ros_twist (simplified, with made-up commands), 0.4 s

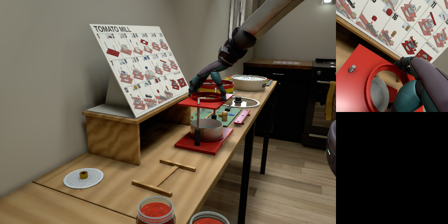R 540 -111 171, 0 -2 -100, 99 -10 1, 96, tips 15 -18 120, 21 112 120, 4 114 121, -13 109 121, -29 106 101. Base. Camera 229 794 395, 44 -85 -29, -89 -46 0

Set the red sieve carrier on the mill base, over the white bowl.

twist: {linear: {x: 0.001, y: -0.001, z: -0.141}, angular: {x: 0.00, y: 0.00, z: 0.00}}
gripper: {position: 0.096}
thumb: {thumb_x: 0.000, thumb_y: 0.000, thumb_z: 0.000}
index: {index_x: 0.000, index_y: 0.000, index_z: 0.000}
middle: {middle_x: 0.000, middle_y: 0.000, middle_z: 0.000}
ring: {ring_x: 0.000, ring_y: 0.000, ring_z: 0.000}
little: {little_x: 0.000, little_y: 0.000, little_z: 0.000}
cmd_vel: {linear: {x: 0.000, y: 0.000}, angular: {z: 0.000}}
